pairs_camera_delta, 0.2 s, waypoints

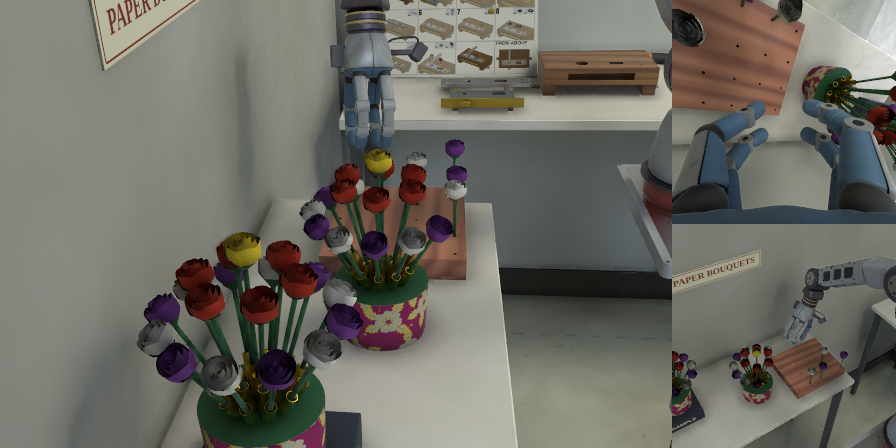R 49 -128 1121, 4 99 12, 16 11 -98, 41, tips 18 -28 147, 18 29 147, -18 28 146, -18 -28 146. Camera 575, -5 -88 -47

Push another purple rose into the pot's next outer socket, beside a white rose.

position x=+37 y=-17 z=+38 rotation rx=+6.7 ry=+2.0 rz=+3.1 index index_x=+0 index_y=+0 index_z=+0 middle middle_x=+0 middle_y=+0 middle_z=+0 ring ring_x=+0 ring_y=+0 ring_z=+0
